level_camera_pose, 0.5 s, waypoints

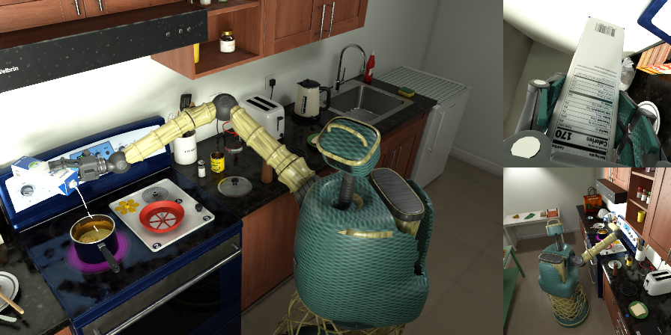R -692 902 1244, -87 -8 -49, -11 99 3, 67. Base. Camera 1224, 1 57 82, 100 -2 0
R327725561413492451489599503067 B500500500

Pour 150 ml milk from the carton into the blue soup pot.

R327727561414488450484599505064
